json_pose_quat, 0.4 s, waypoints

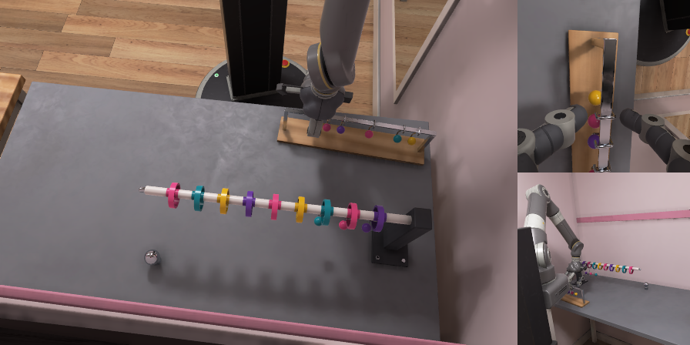R 480 54 925, -19 8 -98, -91 37 21, 34, tips 0 -30 176, 30 124 157, 0 28 178, -30 125 157. Base. Camera 957 -191 1784, -37 7 -92, 20 98 0
{"arm": {"position": [0.480, 0.054, 0.925], "rotation": [0.058, 0.554, -0.826, -0.086], "gripper": 0.034, "thumb": [0.000, -0.030, 0.176], "index": [0.030, 0.124, 0.157], "middle": [0.000, 0.028, 0.178], "ring": [-0.030, 0.125, 0.157]}, "base": [0.000, 0.000, 0.000]}

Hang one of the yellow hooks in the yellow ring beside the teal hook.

{"arm": {"gripper": 0.020, "thumb": [0.000, -0.022, 0.176], "middle": [0.000, 0.020, 0.178], "ring": [-0.030, 0.126, 0.156]}, "base": [0.001, 0.000, 0.000]}
